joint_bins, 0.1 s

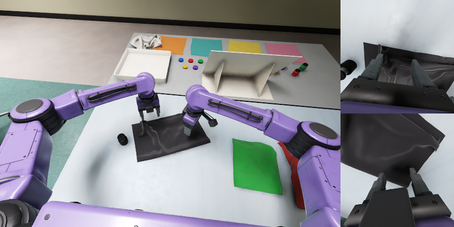R joints 72 26 94 94 -73 -105 37, 487 -54 77, 0 -1 -100, 89 -46 0, 60. L joints 77 36 89 87 -70 -98 -77, 540 149 71, -1 0 -100, 36 -93 0, 67. Torso joints 718. Base. Head 6 54. Camera 123 7 683, 58 6 -81, 10 -100 0

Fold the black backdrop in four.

128 126 126 131 128 128 145 175 128 124 128 125 128 128 130 183 128 128 128 128 128 128
